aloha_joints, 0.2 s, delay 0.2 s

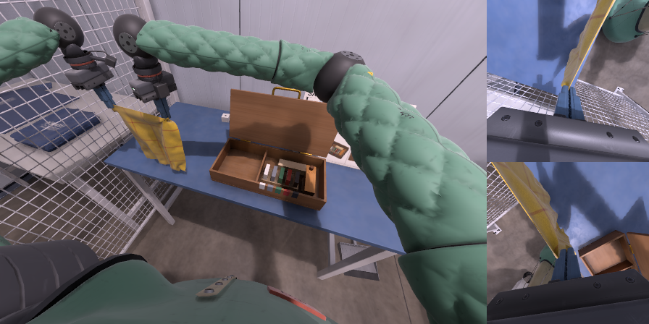R joints 95 -8 -81 92 94 -97 36, 556 374 285, 1 2 -100, 90 -43 -1, 2. L joints 113 89 -99 115 97 -102 -61, 575 599 290, 0 -3 -100, -100 -3 0, 2. Torso joints 678. Base. Head 12 48. Camera 138 25 585, 66 13 -74, 20 -98 0
[1.980, 1.552, -1.727, 2.008, 1.701, -1.781, -1.070, 0.02, 1.650, -0.139, -1.413, 1.602, 1.636, -1.687, 0.628, 0.02, 0.678, 0.000, 0.000, 0.000, 0.202, 0.830]

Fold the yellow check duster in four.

[1.989, 1.540, -1.705, 1.990, 1.691, -1.817, -1.084, 0.00, 1.666, -0.140, -1.391, 1.606, 1.666, -1.731, 0.461, 0.00, 0.679, 0.000, 0.000, 0.000, 0.202, 0.830]
